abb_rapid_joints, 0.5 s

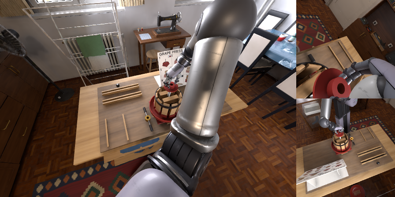R joints 161 28 -57 95 27 -80 -145, 293 -436 272, -1 0 -100, 30 95 0, 31, tips 13 18 104, 20 61 105, 5 61 105, -9 35 47. Torso joints 819. Base. Head -46 53. Camera 102 -56 683, 42 -43 -80, -72 -70 0
MoveAbsJ [161.3,28.4,-56.5,95.0,26.9,-80.2,-145.1], vmax, fine, tool0;
g_MoveTo 30.6;
Set_thumb [13.1,17.6,104.4];
Set_index [19.8,60.8,105.1];
Set_middle [5.5,60.8,105.1];
Set_ring [-8.7,35.4,46.9];
Set_torso [819.0];
Set_base [0.0,0.0,0.0];
Set_head [-45.7,53.0];

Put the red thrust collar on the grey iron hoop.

MoveAbsJ [158.0,28.0,-57.4,96.0,30.4,-79.1,-149.2], vmax, fine, tool0;
g_MoveTo 15.7;
Set_thumb [13.1,33.6,100.4];
Set_index [18.9,53.0,103.4];
Set_middle [5.3,54.3,102.7];
Set_ring [-8.7,36.4,46.9];
Set_base [0.1,-0.2,0.0];
